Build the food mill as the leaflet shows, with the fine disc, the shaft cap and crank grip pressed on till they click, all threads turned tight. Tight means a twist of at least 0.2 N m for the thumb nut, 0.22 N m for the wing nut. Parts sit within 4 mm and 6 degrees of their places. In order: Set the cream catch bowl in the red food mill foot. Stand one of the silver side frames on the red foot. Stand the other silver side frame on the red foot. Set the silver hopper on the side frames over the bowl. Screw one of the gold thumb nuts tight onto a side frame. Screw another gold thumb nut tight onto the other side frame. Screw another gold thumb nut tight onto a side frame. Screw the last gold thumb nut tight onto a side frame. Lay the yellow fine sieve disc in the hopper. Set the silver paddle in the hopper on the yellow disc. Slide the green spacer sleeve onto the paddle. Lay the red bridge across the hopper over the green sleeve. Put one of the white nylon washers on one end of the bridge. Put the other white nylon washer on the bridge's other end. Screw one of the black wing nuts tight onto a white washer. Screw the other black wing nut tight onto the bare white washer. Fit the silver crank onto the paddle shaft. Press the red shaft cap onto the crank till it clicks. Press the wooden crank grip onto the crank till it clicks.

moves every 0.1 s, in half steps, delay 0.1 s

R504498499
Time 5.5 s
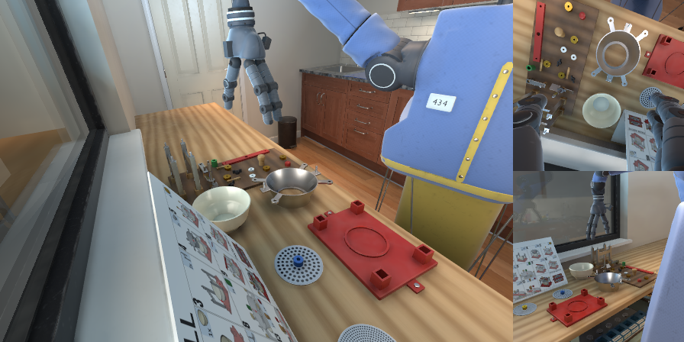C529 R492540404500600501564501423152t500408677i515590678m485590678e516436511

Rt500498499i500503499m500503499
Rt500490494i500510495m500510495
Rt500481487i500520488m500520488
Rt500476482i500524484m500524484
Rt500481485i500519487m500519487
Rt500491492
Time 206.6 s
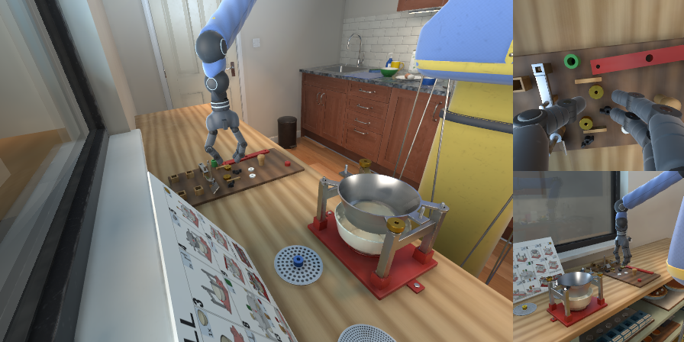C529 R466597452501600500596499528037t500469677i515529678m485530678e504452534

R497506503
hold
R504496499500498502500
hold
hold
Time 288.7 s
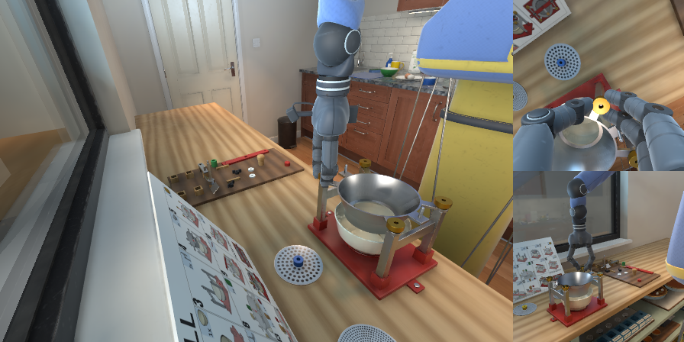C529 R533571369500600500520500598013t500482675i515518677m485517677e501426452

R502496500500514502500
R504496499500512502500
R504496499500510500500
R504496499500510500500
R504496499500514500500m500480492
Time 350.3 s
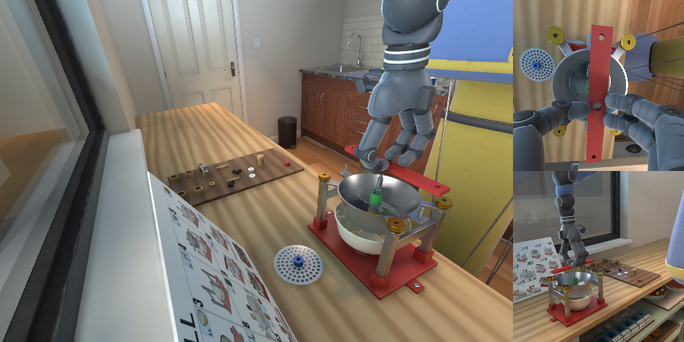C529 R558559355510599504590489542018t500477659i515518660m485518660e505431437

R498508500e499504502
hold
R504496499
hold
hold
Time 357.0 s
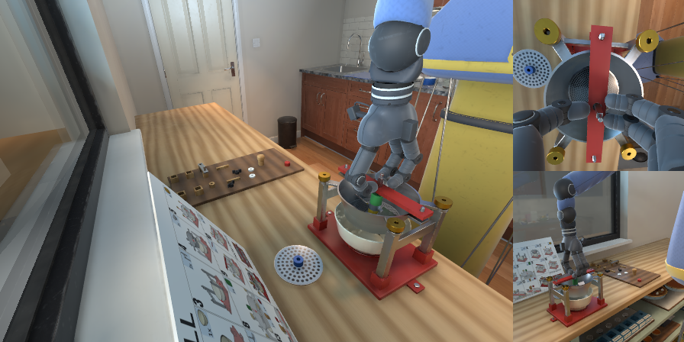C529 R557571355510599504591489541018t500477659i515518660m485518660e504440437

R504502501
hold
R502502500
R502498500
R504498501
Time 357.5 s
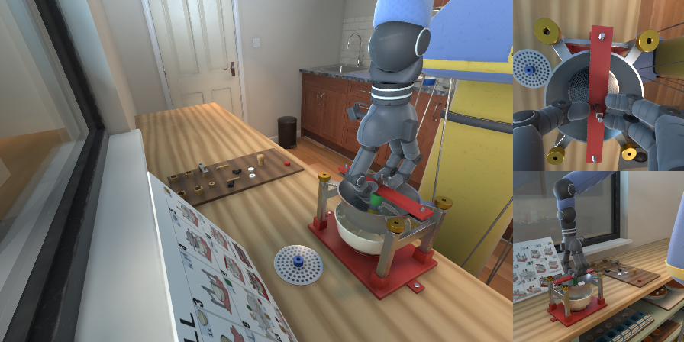C529 R557571355510599504591489541018t500477659i515518660m485518660e504440437

hold
R505496497
R503496495
R503498497
R504502499
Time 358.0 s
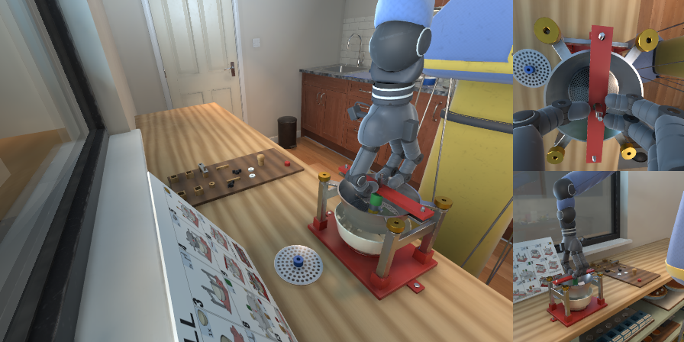C529 R557571355510599504591489541018t500477659i515518660m485518660e504440436

hold
R504502499
R504502499
R504504499
R504504499
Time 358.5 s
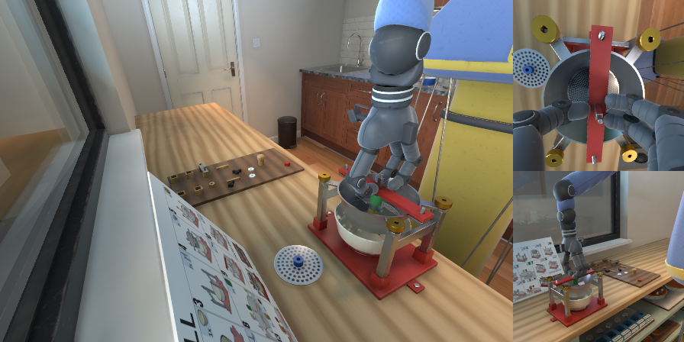C529 R557573355510599504591489541018t500477659i515518660m485518660e504441436

R504502499
R504502499500498500500
R504504499
R504504499502498501500
R504504501502500501500
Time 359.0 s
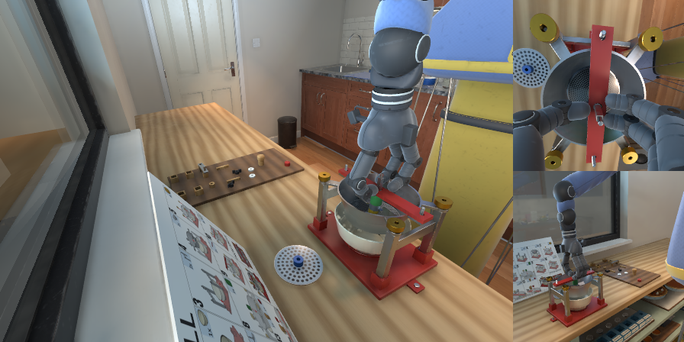C529 R557573355510599505590489541018t500477659i515518660m485518660e504442436

R504504501502502501500
R504504501500504500500
R502502501500504500500
hold
R504498499500500500500
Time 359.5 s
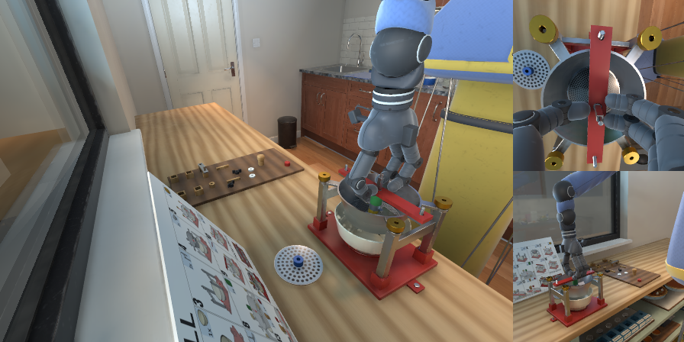C529 R557573355510599505591489540018t500477658i515518660m485518660e504442436

hold
hold
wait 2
R504496499t500509495i500492496m500491495
Rt500504498i500497498m500496498
R504494499t500499500i500501500m500501500
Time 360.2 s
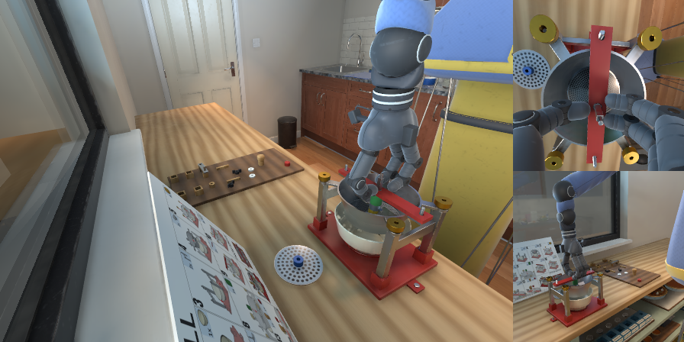C529 R557573355510599505591489540018t500477659i515518660m485518660e504442435

Rt500498500i500502500m500502500
R502494500t500496500i500504500m500504500
Rt500493500i500509500m500509500
R502494500t500495500
R504492499t500498500
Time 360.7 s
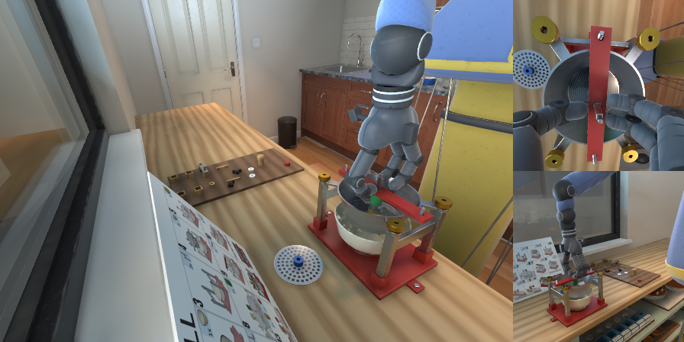C529 R557572355510599505591489540027t500473659i515522660m485522660e504441436

R504474499
R502456501
R500440502
R496440509t500501500i500499500m500499500
R478456530e491468541
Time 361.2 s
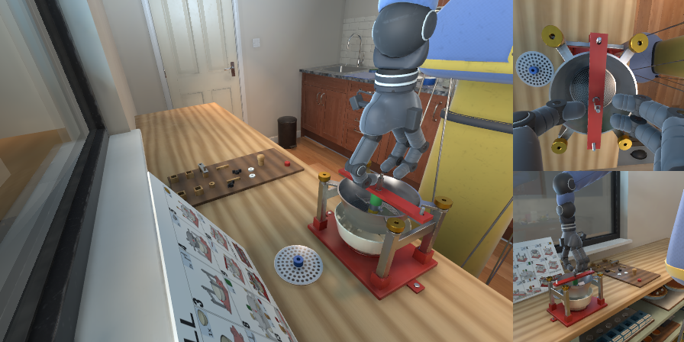C529 R557565355510599505591489540034t500471659i515527660m485528660e504437438

R457478553500504502500
R438498574500508502500
R427512589500512502500
R424524596501518504500e476512615
R424530594501520504500e483512609
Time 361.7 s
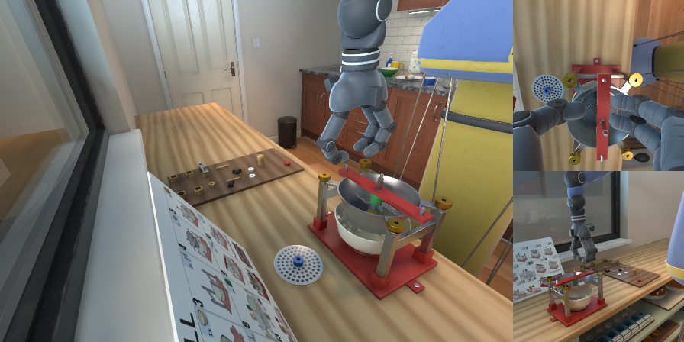C529 R545560370509600504593490535032t500472659i515527660m485527660e499433457

R427534591501520506500
R427536589499520506500
R427540591499520506500e495528608
R424542594499522506500e499524609
R425544592499520504500e504524602
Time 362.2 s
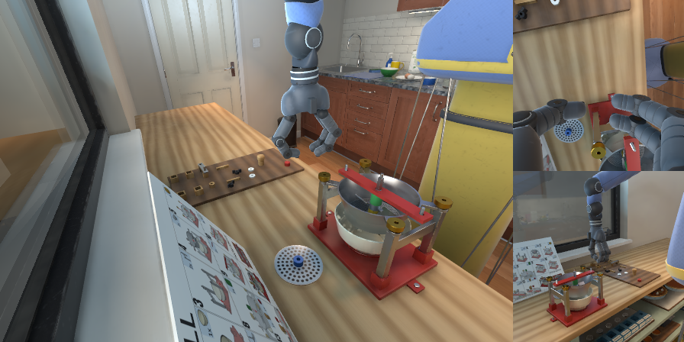C529 R524570395506600502598494517032t500472659i515527660m485527660e496437486

R427546589499520504500
R428548587499520506500
R431552588499522506500
R430554587499520504500e516534583
R434558584499518504500e516530576
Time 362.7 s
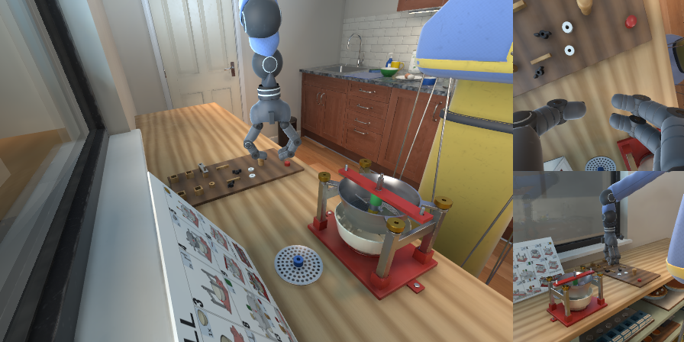C529 R504583419502600501600498499032t500472659i515527660m485527660e498445511

R438560574499512504500e515536562
R449558561499506504500
R467554543
R483538523
R496520509e507538519
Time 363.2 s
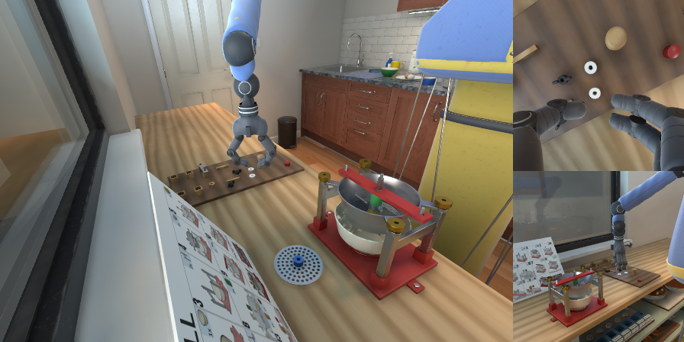C529 R489599437500600500599500489032t500472659i515527660m485527660e501453525

R502504501
R504498501500502500500
hold
hold
hold
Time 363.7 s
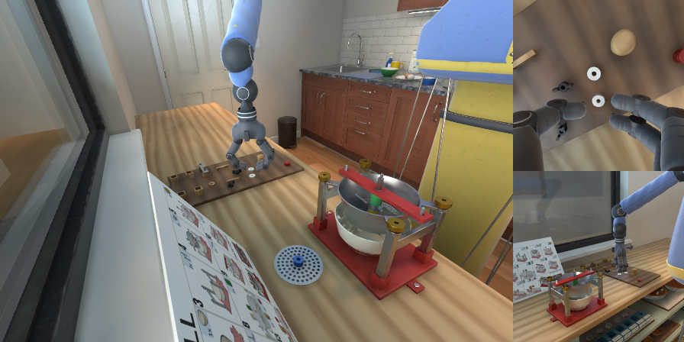C529 R488602439500600500599500489032t500472659i515527660m485527660e502458527

hold
R503512495
R503528495
R503534495
R501528498t500504500i500495500m500495500
R504516499
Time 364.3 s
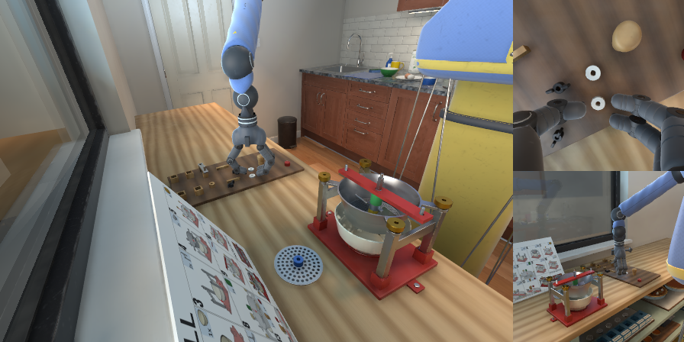C529 R488607438500600500599500489032t500472659i515527660m485527660e501460525

R504506501t500504500i500495500m500495500
Rt500503500i500495500m500495500
Rt500503500i500495500m500495500
Rt500503500i500495500m500495500
Rt500504500i500495500m500495500
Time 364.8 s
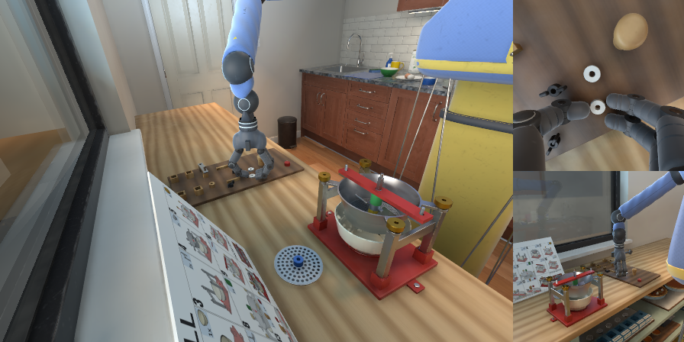C529 R489610438500600500599500489019t500477659i515519660m485519660e501462525

Rt500504500i500495500m500495500
Rt500504500i500495500m500495500
Rt500499500i500500499m500495500
Rt500500499i500499499m500499499
Rt500503498i500498498m500498498
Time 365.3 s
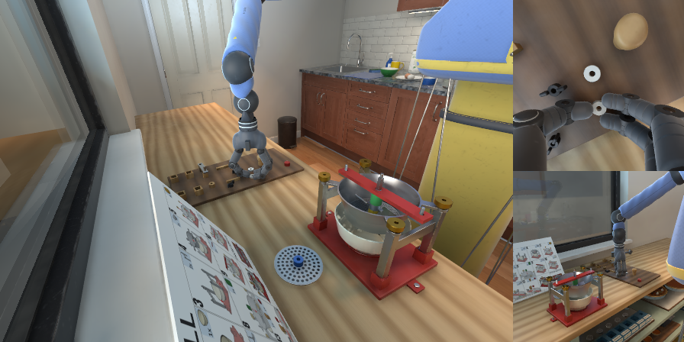C529 R488610438500600500599500489009t500481659i515514660m485513661e501462525

Rt500505498i500496499m500498498
hold
hold
R502496500t500504498i500495498m500497499
hold
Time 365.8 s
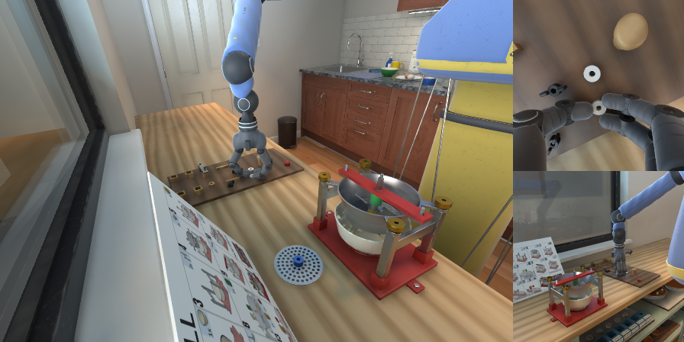C529 R488610438500600500599500489009t500482658i515514660m485512660e501462525

R502494500
R504494499m500496498
R504494499
R504490499
R510478491
